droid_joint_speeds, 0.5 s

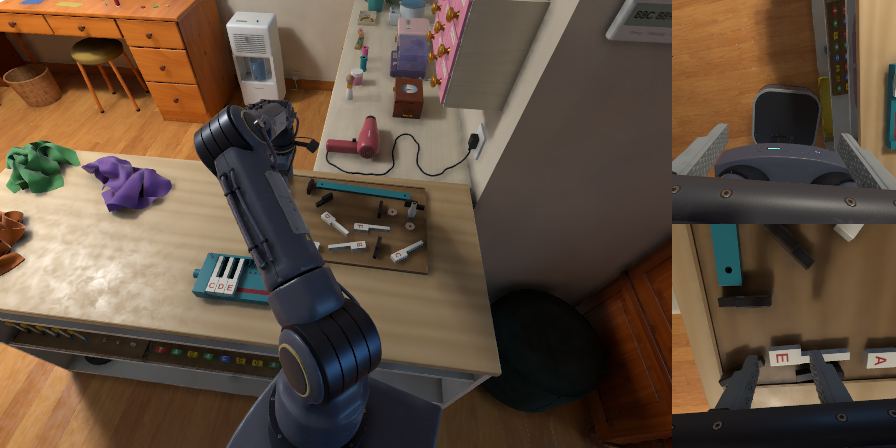R joints 30 56 -54 57 36 64 93, 392 -669 850, 0 0 -100, -26 97 0, 50. L joints -37 18 3 87 -16 89 42, 375 43 1175, 0 0 -100, 0 -100 0, 110. Torso joints 529. Base. Head -68 52. Camera 1 -72 1536, 23 -57 -79, -93 -37 0

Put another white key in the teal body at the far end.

[0.06, 0.12, 0.06, -0.02, 0.04, -0.12, -0.01, 0.54, 0.00, 0.00, 0.00, 0.00, 0.00, 0.00, 0.00, 0.00, 0.000, 0.000, 0.000, 0.000, 0.00, 0.00]
